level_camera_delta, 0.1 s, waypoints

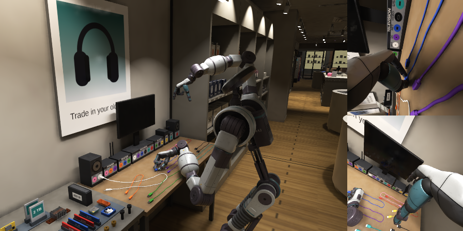R 68 326 1907, 0 100 0, -86 0 51, 85, tips 21 -14 152, 22 129 153, 8 55 93. L -114 818 1674, -44 67 -61, 87 14 -47, 0, tips 18 -43 153, 24 -73 156, 9 -54 86. Base. Camera 835, 0 24 97, 100 -1 0

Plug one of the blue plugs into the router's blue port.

R499500499500500500501t500500500i500500500m500500500 L500504498501500498500t505484495i503519493m500500495 B500500500
